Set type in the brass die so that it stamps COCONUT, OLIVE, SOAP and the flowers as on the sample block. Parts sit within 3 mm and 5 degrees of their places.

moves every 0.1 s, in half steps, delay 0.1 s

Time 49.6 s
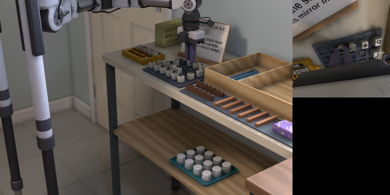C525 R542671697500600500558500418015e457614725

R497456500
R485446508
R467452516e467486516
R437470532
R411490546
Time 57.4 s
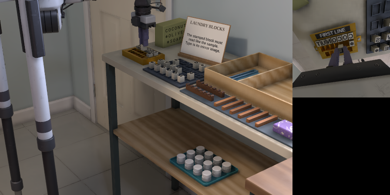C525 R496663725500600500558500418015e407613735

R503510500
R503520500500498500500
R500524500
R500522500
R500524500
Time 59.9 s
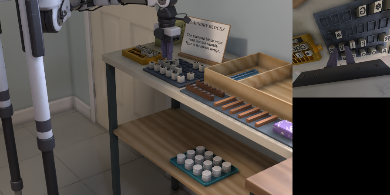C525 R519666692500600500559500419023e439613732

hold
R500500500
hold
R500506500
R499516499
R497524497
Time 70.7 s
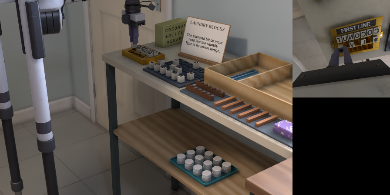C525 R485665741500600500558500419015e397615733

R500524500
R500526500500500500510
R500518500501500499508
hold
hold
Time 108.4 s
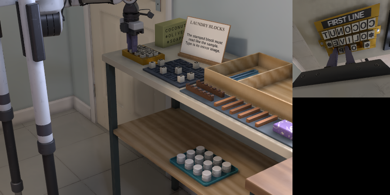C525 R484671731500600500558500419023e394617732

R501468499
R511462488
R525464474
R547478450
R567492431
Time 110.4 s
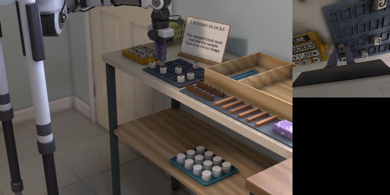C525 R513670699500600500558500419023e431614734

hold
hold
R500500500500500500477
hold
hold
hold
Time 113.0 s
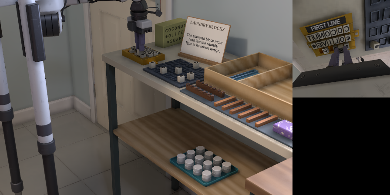C525 R492666720500600500558500419015e404615734

R500514500500498500510
R500508500500498500508
R500504500500500500500
hold
R500496500
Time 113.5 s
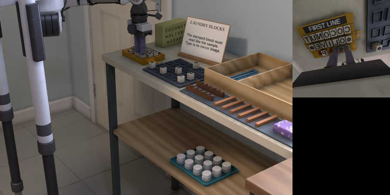C525 R492669720500600500558500419023e404616734

R500482500
R501470499
R505468491
R513476479
R523486459
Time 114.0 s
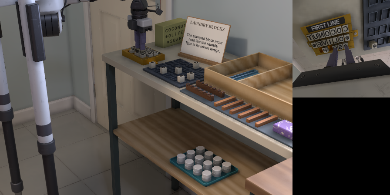C525 R493664718500600500558500419023e405614734

R536494438
R550500416
R559502400
R564500391e607498494
R565500387e614498486
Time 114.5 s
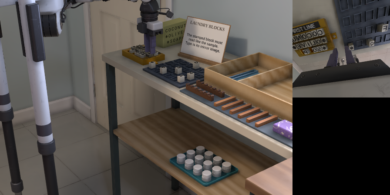C525 R504663699500600500558500419023e420611735

R567500385e619500477
R567502388
R566502390
R562504394
R554506406
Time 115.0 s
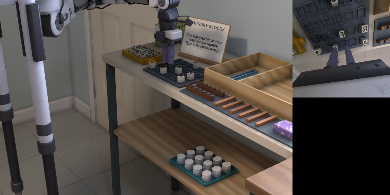C525 R522663671500600500558500419023e450610729

R545510425
R531514447
R521514468
R510510485
hold
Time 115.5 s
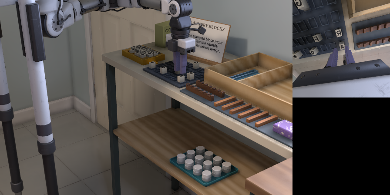C525 R531666656500600500558500419023e467610720

hold
hold
R501510501499502501500
R503520503
R503524503
R501520501500500500477
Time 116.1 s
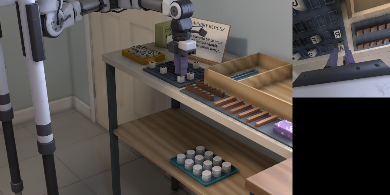C525 R531668656500600500558500418023e467612719

R500512500
hold
hold
R500496500
R500478500
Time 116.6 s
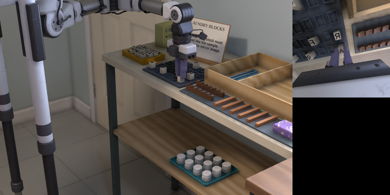C525 R531671656500600500558500418015e467613719

R499456501
R495446509
R488452519
R478472537
R466488553
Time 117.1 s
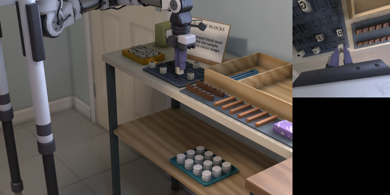C525 R530661658500600500558500418015e466608720

R454498576e422508543
R442500593e408512544
R436500606e392510543
R433500609e387506537
R432502610e383508530
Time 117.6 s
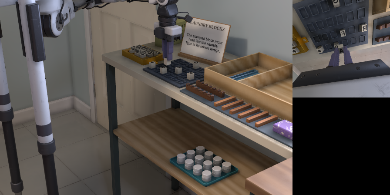C525 R518660678500600499558500418015e445609730

R433500612e385508521
R432502613e390510512
R433500612
R434502607
R438504600501500499500
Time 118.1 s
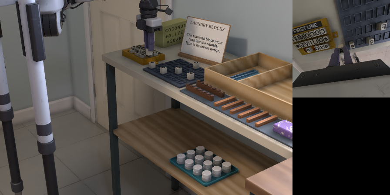C525 R500660706500600499558500418015e416612735

R447506587
R457508569
R472510547
R483512528
R492510512
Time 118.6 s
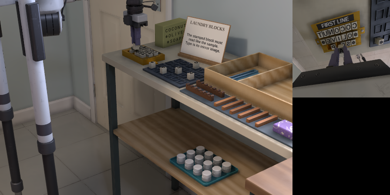C525 R488662726500600499558499418015e399614733

hold
hold
hold
hold
R500510500
R500518500501498501500
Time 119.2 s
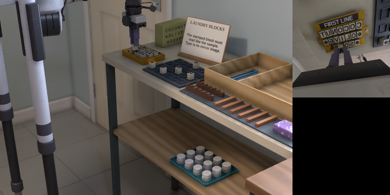C525 R487663727500600500558500418015e398614733

R500524500
R500522500
R500518500
R500514500499500499510
R500510500500500500508
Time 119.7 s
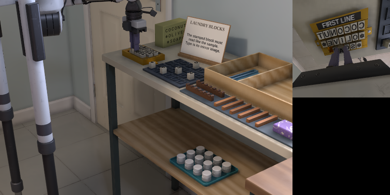C525 R487668727500600500558500419015e398616733

hold
hold
R500496500
R500482500
R503470497
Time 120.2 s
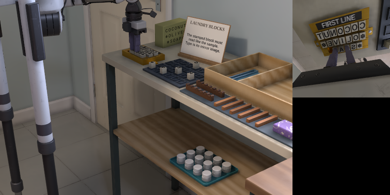C525 R486668727499600500558500419025e398617733

R512468481
R523476456e529492507
R541486424e556496509
R555496399e577500509
R564506383
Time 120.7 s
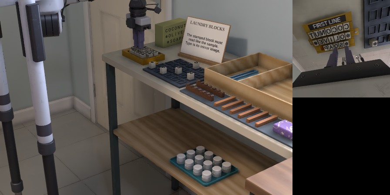C525 R493662716500600500558500419023e404614734

R561514386
R550516408
R533514436
R516510466
hold
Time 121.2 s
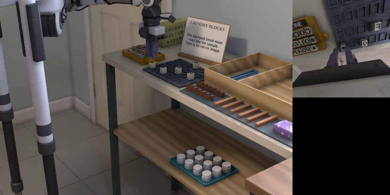C525 R505665694500600501558501419023e425614735

hold
hold
R499510499499502499500
R496520499
R496524499
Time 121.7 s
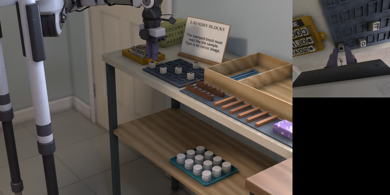C525 R505667693500600500558500418023e426614735

R497520500500500500477
R500512500
hold
hold
R500500500
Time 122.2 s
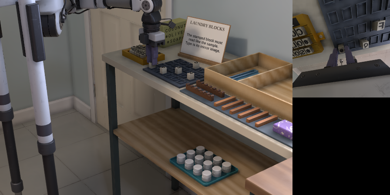C525 R505670693500600500558500418017e425617735

hold
R500496500
R500476500
R499456501
R491448516
R481454537
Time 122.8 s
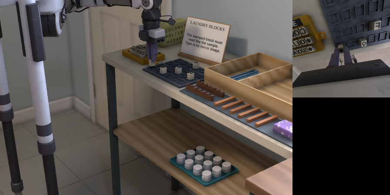C525 R505666693500600500558500418015e425614735

R464472567e442496502
R449490594e416508501
R439498611e405510496
R436502617
R438504616
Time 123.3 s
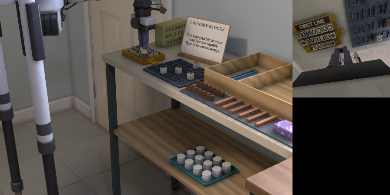C525 R495660711500600499558499418015e409613735

R441510608
R454514582
R471516554
R486510525
R495504509
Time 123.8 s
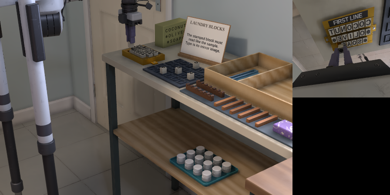C525 R482662734500600499558499418015e393615732

hold
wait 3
R501500499
hold
hold
hold
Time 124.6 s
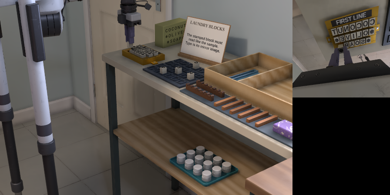C525 R481663735500600499558500418015e392615732

R500510500
R499520499
R499524499
R500522500501498499500
R500518500
R500514500
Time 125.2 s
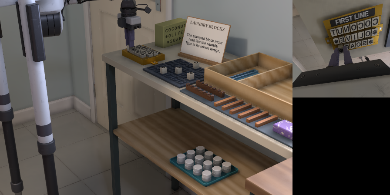C525 R481667735500600500558500419015e392617732

R500508500
hold
R500500500
hold
R500500500500500500510
R500500500500500500508
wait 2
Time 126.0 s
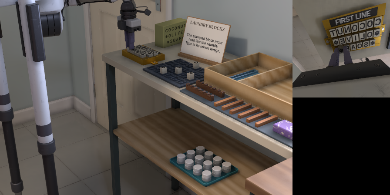C525 R481669735500600500558500419015e392618732

hold
hold
R500498500
R500484500
R500466500500500500540
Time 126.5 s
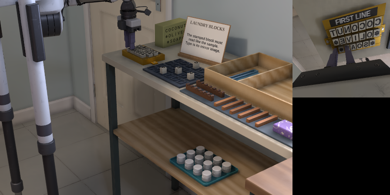C525 R481669735500600500558500419023e392618732

R503442500501500501540
R508426499501500501540
R518416500500500500540e526442504
R525416498499500501527e530428502
R533420499e531432501
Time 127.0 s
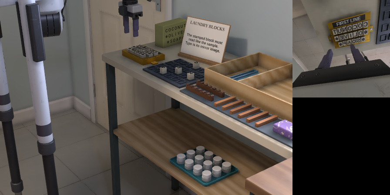C525 R483652735500600500558500419064e394609732

R535428499
R533444499
R525460498
R514480499
hold
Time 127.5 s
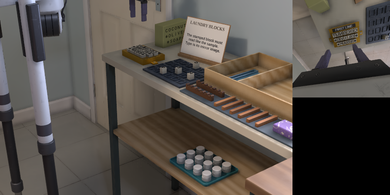C525 R491637735499600500558500419070e403597733

hold
R500500500
hold
hold
hold
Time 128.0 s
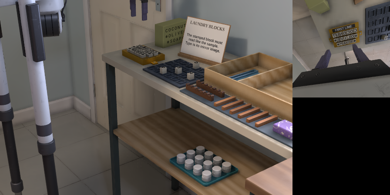C525 R491637735499600500558500419070e404596733

hold
hold
hold
hold
hold
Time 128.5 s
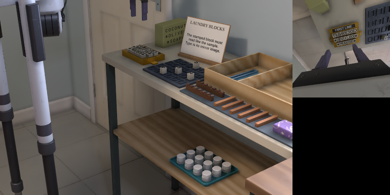C525 R491637735499600500558500419070e404596733

done
